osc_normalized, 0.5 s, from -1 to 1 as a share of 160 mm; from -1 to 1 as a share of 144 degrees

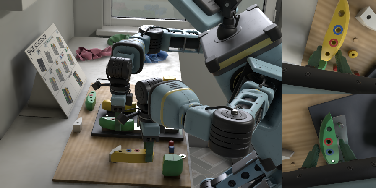R 498 99 55, 1 0 -100, 0 -100 0, 51. L 389 323 70, -1 0 -100, 16 -99 0, 35. Base. Camera 379 1466 757, 3 -92 -39, -100 -5 3

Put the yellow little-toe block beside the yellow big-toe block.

[0.028, -0.057, 0.284, 0.000, 0.001, 0.021, 0.07, 0.059, -0.316, 0.169, 0.000, 0.000, 0.000, 0.46, 0.000, 0.000, 0.000]
